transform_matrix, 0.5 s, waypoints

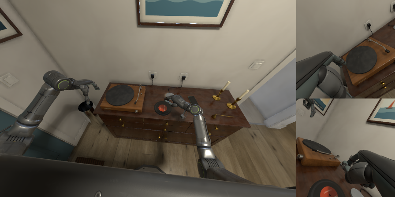R 672 -113 934, 36 43 -83, 64 53 56, 0, tips 43 87 122, 25 95 149, 5 68 149, -11 39 80, -23 40 74. L 565 446 1097, 0 0 -100, -100 0 0, 114, tips 18 13 147, 28 -124 148, 8 -124 149, -12 -47 79, -26 -46 71. Camera 133 10 1611, 65 6 -76, 10 -100 0
right matrix: -0.679 0.640 0.359 0.672 0.729 0.529 0.435 -0.113 0.089 0.557 -0.826 0.934; gripper: 0.000; thumb: 0.043 0.087 0.122; index: 0.025 0.095 0.149; middle: 0.005 0.068 0.149; ring: -0.011 0.039 0.080; little: -0.023 0.040 0.074
left matrix: -0.001 -1.000 -0.002 0.565 -1.000 0.001 -0.002 0.446 0.002 0.002 -1.000 1.097; gripper: 0.114; thumb: 0.018 0.013 0.147; index: 0.028 -0.124 0.148; middle: 0.008 -0.124 0.149; ring: -0.012 -0.047 0.079; little: -0.026 -0.046 0.071

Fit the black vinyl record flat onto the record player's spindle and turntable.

right matrix: -0.796 0.449 0.406 0.667 0.604 0.554 0.573 -0.091 0.033 0.701 -0.712 0.856; thumb: 0.044 0.087 0.122; index: 0.025 0.096 0.149; little: -0.022 0.041 0.074
left matrix: -0.001 -1.000 -0.002 0.565 -1.000 0.001 -0.001 0.446 0.001 0.002 -1.000 1.097; middle: 0.007 -0.124 0.149; little: -0.025 -0.046 0.071
